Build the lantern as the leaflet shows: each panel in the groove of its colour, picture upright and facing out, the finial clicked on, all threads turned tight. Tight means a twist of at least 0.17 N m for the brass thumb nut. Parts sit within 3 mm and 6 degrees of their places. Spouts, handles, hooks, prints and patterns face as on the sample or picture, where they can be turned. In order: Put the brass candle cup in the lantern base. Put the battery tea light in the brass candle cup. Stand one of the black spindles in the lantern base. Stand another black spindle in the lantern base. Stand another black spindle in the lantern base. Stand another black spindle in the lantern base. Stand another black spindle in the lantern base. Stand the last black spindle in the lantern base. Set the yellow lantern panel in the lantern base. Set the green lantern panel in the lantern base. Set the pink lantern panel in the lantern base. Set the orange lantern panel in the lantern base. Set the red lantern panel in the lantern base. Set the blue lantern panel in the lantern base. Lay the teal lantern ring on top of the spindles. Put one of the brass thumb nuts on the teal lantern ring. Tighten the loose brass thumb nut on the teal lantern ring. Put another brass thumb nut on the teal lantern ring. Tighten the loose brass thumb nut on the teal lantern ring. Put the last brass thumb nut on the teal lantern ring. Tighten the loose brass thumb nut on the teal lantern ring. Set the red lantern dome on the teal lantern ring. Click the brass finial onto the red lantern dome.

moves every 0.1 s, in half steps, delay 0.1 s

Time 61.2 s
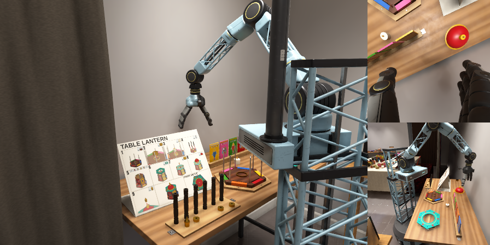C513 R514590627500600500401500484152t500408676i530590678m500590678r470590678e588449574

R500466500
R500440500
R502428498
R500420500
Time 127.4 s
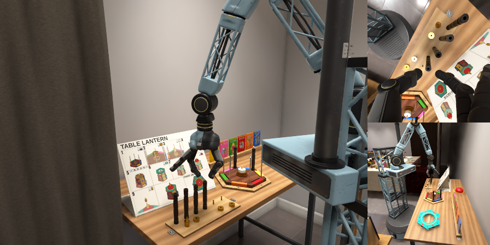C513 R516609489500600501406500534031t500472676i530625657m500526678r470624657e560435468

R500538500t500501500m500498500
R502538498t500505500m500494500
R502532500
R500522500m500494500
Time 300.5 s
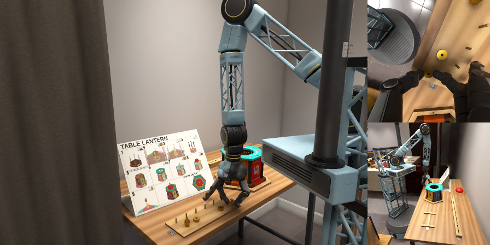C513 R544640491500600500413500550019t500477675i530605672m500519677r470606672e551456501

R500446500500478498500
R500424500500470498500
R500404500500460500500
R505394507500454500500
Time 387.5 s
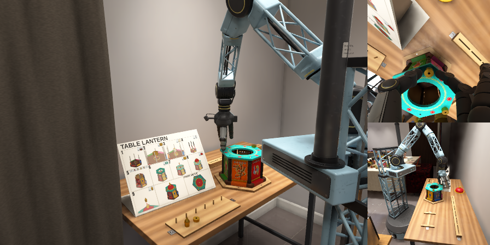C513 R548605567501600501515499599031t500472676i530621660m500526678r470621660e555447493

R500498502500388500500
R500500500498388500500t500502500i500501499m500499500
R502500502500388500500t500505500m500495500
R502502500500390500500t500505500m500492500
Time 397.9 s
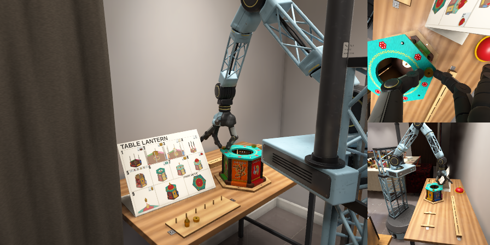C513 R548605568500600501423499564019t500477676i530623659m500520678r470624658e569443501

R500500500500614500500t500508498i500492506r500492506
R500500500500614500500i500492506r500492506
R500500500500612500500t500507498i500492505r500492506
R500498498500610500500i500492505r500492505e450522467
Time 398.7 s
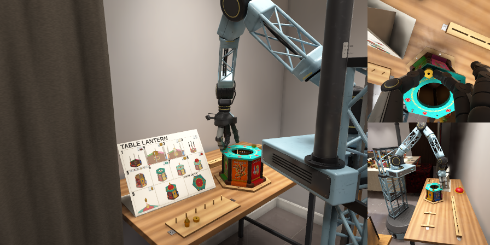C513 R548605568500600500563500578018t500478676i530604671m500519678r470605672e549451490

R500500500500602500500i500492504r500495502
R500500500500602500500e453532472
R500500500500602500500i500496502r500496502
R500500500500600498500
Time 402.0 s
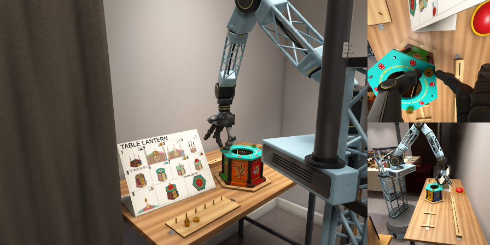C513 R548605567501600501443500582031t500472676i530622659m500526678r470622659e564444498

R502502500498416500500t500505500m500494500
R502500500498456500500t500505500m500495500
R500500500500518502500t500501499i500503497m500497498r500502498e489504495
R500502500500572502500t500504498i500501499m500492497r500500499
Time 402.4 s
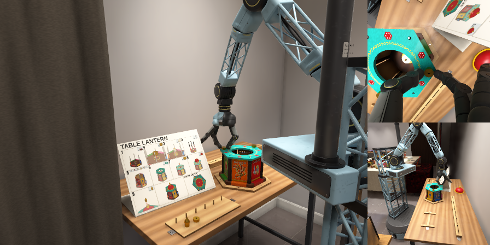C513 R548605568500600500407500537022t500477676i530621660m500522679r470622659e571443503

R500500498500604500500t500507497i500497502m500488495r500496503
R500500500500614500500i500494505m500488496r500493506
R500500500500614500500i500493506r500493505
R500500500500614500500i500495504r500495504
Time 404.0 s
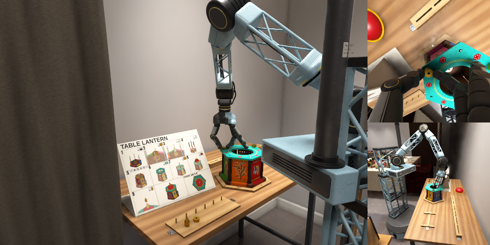C513 R548605567500600500600500492018t500479675i530606672m500520678r470607671e535460481

R500500500500598498500
R500502500500576498500
R500502500500540500500
hold
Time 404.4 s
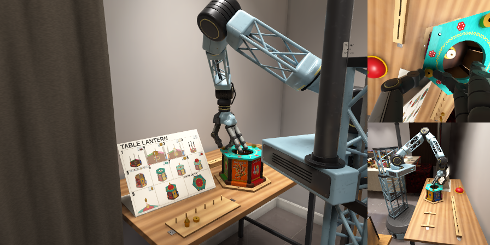C513 R548605568500600500575499434017t500479675i530606672m500520678r470607671e527467477

R500500500
hold
R500500500500500500500t500505498i500501499m500491497
R500500500500504500500t500502499m500497499r500501500
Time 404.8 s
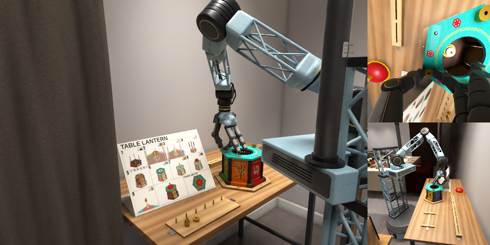C513 R548605567500600500571500430017t500479675i530606672m500520678r470607671e527467477

R500500500500502500500t500499500i500501500m500501500
R500498500500468500500i500502499
R500498500500430500500t500499500m500501500r500501500e525476511
R502496500500406500500t500499500
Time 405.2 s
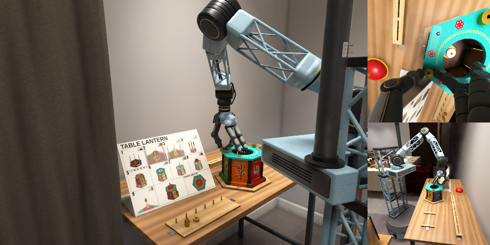C513 R548605567500600500580500440021t500478675i530606672m500522678r470607671e528467477

R502498500500402500500t500496500m500502500
R500498500500400500500t500495500m500503500r500499501e539464523
R502500500500398500500t500496500
R500500498500398500500i500508494r500507495
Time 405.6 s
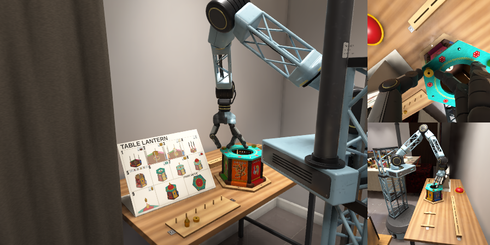C513 R548605567500600500600500504027t500474675i530606672m500524678r470608671e535460481

R500498500500398500500i500512491m500501500r500512491
R502498500500398500500i500510493m500501500e541472523
R500500500500396500500i500511491r500507495
R500500498500394500500t500499500i500508493r500505496
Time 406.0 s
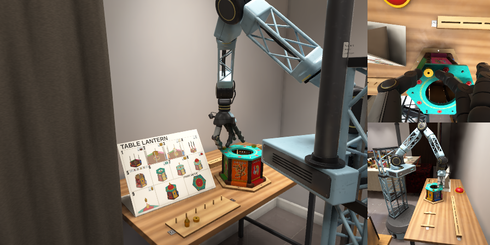C513 R548605568500600500573500569029t500473675i530617664m500525678r470616664e544453486

R502498500500392500500i500507494r500505496
R502498500500392500500r500506495e549476526
R500500500500394500500r500505495
R500500500500394500500
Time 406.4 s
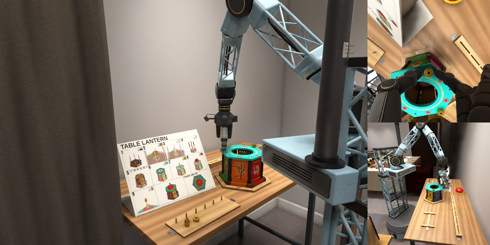C513 R548605567501600500506500600030t500472675i530625657m500526678r470622660e554448492

R502498500500392500500e547482528
R502498500500388502500m500499500
R500502500500388500500t500503500m500496500
R500504502500388500500t500507500m500492500
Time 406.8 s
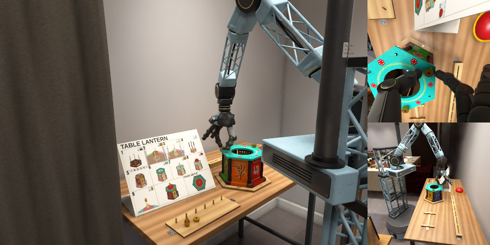C513 R548605567500600501435500576030t500472675i530625657m500525678r470624657e563444498

R500502500500416500500t500510500m500495500e531496522
R500500500500456500500t500504501m500495500
R500500498500518500500t500499500m500497499
R500502500498572500500t500501499i500499501m500492497r500498502
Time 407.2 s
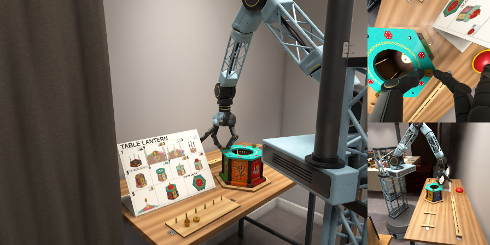C513 R548605567500600501407500537021t500477676i530625657m500522679r470624657e570443502

R500502500498606500500t500505497i500495505m500488495r500494505
R500500500500614500500t500507497i500491507m500487495r500493506e450514469
R502500498500614500500i500492507r500492506
R502500498500610500500i500492506r500492506
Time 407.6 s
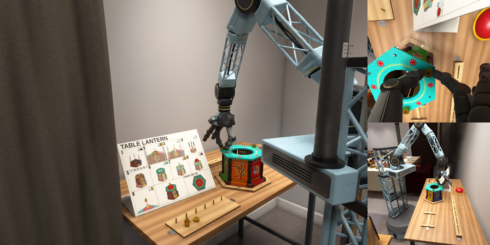C513 R548605568500600500453500589018t500478675i530618662m500519677r470619661e563445498

R500500498500608500500i500492506r500492506e448520469
R500500498500608500500i500492506r500492505
R500500498500608500500i500492505r500492505
R500500500500606500500r500492505
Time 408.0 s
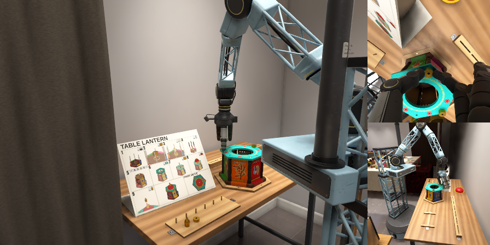C513 R548605568500600500528500596017t500478675i530610669m500519677r470609668e553449492

R500500498500604500500i500498501r500492505e448528469
R500500498500604498500i500496502r500492505
R500500500500604498500i500495503r500492504
R500500500500602500500
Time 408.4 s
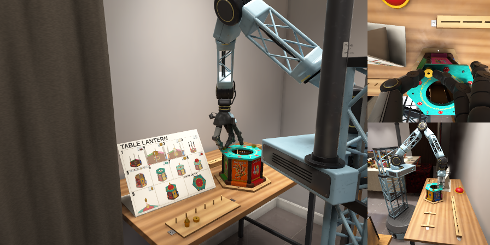C513 R548605568500600500585500553017t500478675i530604672m500519677r470600674e543454486

R500500500500600500500e457534474
R500500500500592500500i500498501r500497501
R498500500500558500500
hold
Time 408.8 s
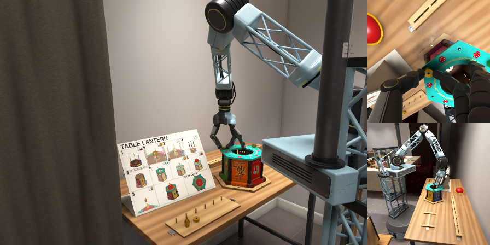C513 R548605568500600500599500489017t500478675i530600674m500519677r470595676e535460481

Ri500499500
hold
Ri500499500m500489497
R500500500500498500500t500502500m500495499
R498500500500494500500t500499500i500501500m500499500
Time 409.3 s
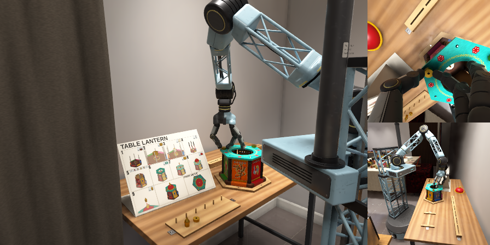C513 R548605568500600500599500486017t500478675i530598675m500519678r470594676e534461481

R500500500500476500500m500500499
R500498500500450500500t500499500m500501500
R500498500500432500500t500499500m500500499e526478513
R500500500500426500500t500498500m500501500
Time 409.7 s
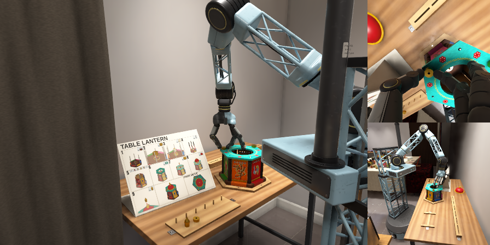C513 R548605567500600500600500502020t500477675i530600675m500521678r470594676e536459482

R500502500500444500500t500496500m500502499
R502502500500472500500m500502500
Rt500499500
Rt500499500i500512493m500502500r500514493
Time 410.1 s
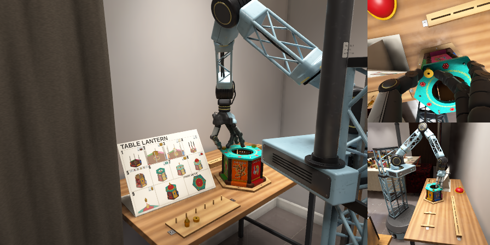C513 R548605568500600500592500539025t500474675i530600675m500523677r470594676e540456485

Rt500499500i500515491m500502500r500517491
Rt500498501i500514491r500521488
Ri500510493r500518488
Ri500506495r500513490
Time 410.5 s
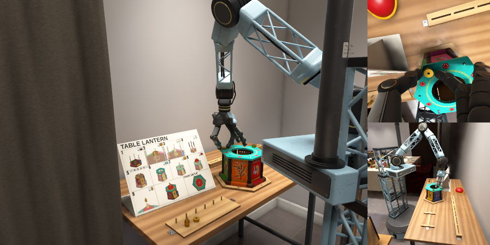C513 R548605568500600500592500539028t500473675i530613667m500525678r470610668e540456485

Rr500508493
Ri500507494
Ri500507494
Rr500502499
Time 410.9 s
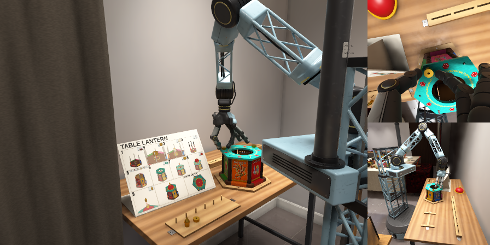C513 R548605567500600500592500539030t500472676i530619662m500525678r470623658e540456485

R500502498503498494500
R498504498505496489500t500502500m500499500
Rt500506500m500495500
R500502500502496496500t500509500m500492500
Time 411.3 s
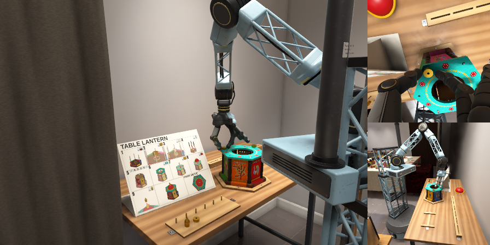C513 R548606567504600501591496540030t500472676i530624657m500525678r470624658e538457482

R504502502500494500500t500505500m500496500
R502502500500494500500t500505500m500502500
R500500500500496500500t500506498i500499501m500493498r500501499
R502500500500496500500t500513495i500496503m500480492r500498502
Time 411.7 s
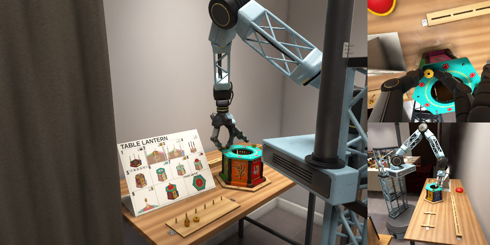C513 R548606567505600503590494544021t500477676i530624657m500522678r470623659e538457482

R502500500500500500500t500520491i500493506m500467485r500494505
R502500500t500521491i500493506m500468485r500491507
Rt500522490i500492506m500468485r500491507
Ri500492506r500494505
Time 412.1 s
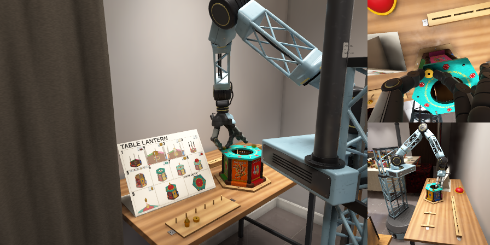C513 R548606567505600503590494544017t500479676i530619662m500520677r470616664e538457482

Ri500492506r500497502
Ri500492505
Ri500492505r500498501
R502500500500510500500i500496503r500497502
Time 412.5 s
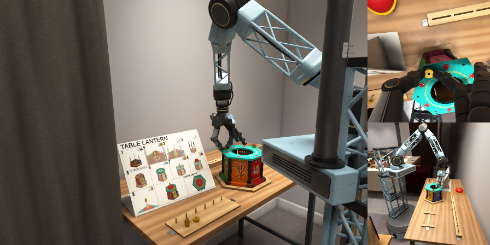C513 R548606567505600503590494544017t500479675i530610669m500519677r470609670e538457482

R502500500500526500500i500495503r500497502
R502500500500536500500i500497502r500496502e475520489
R502500500500538500500i500501499r500498501
R502500500500536500500
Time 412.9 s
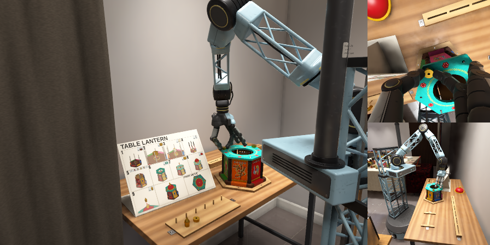C513 R548606567505600502595494531017t500479675i530601675m500519677r470605672e536459481

R502500500500536500500r500497501
R502498500500534500500
R502500500500534500500
R502500500500536500500r500495502
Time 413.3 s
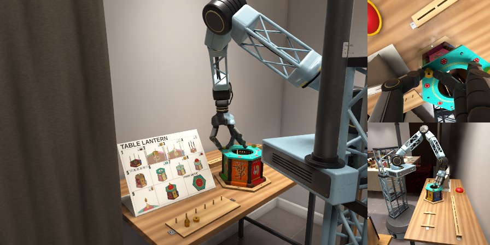C513 R548606567506600500600494508017t500479676i530602674m500519677r470602673e532462479

R502500500500536500500
R502500500500536500500r500495502
R502498500500536500500
R502500500498536500500e483520494
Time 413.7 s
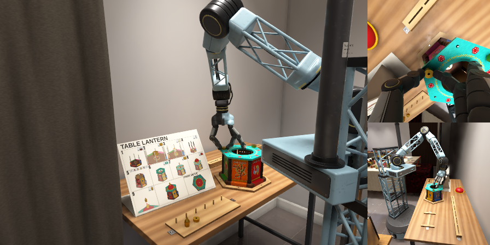C513 R548606567506600499599494484017t500479676i530602674m500519677r470597675e530465479

R502500500500536500500
R502500498500536500500
R502500498500536500500
R502500500498534500500
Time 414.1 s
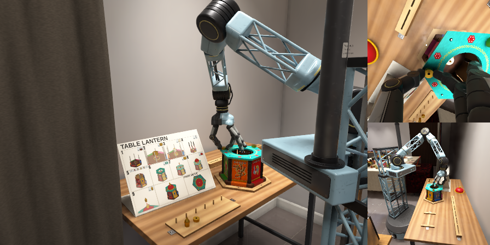C513 R548606567505600498592495461017t500479675i530602674m500519677r470596676e527468478

R502500498500534498500
R502500498500536500500
R502500498500536500500e485518494
R502500498498536500500
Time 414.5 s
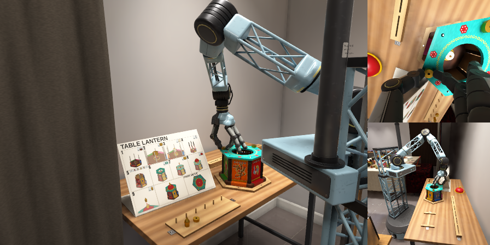C513 R548606567505600497581494441017t500479675i530602674m500519677r470595676e525471477

R502500498500536500500
R502500498500528500500
hold
hold
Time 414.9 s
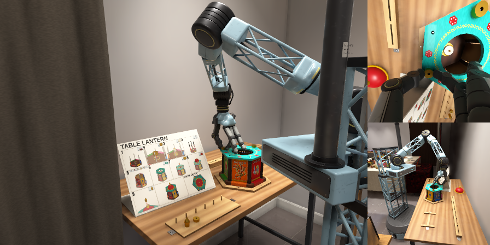C513 R548606567504600496566494425017t500479676i530602674m500519677r470595676e523473477

Rt500521491m500470486r500499501
Rt500510497i500503498m500485495
Rt500499500i500501500m500499500r500501500
R502502498m500501500r500500499
hold
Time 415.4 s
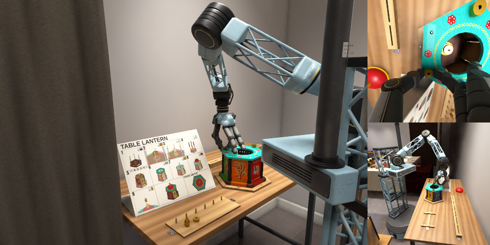C513 R548606567504600495565494424019t500477676i530602674m500520678r470595676e523474476

R502502500500502500500t500500499m500501500
Rt500499499i500502499m500502500r500504498
Rt500495499i500506496m500506500r500509496
Rt500495500i500513491m500507501r500514493
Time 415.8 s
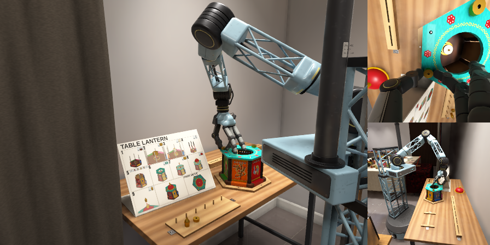C513 R548606567504600495564494423022t500475676i530603673m500521677r470595675e523474476

Rt500495500i500513491m500508501r500520488
R500492500t500498500i500511492m500507501
R500478500i500513490m500506501r500513491
R499468496500496500500t500498500i500507494r500509493
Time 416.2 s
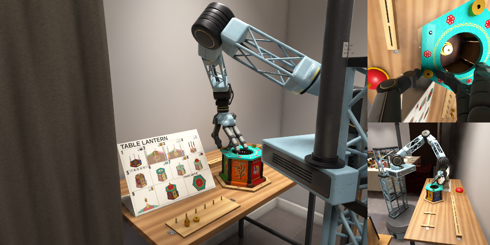C513 R548606567504600495564494423034t500471675i530615665m500528678r470615665e523474476

R497468492500488500500i500507494m500500501r500507495
R491476479500474502500m500499500
R483482460498458502500e515466464
R474490436498446504500i500501499r500500499e519458450
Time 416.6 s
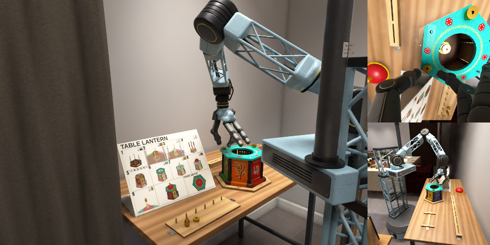C513 R547600566504600496570494429038t500469675i530623658m500530679r470624657e525469473

R464498417499438504500r500502498e522452438
R460504404499432504500r500503497e527448435
R459508398500430502500r500505496
R457510396498430502500
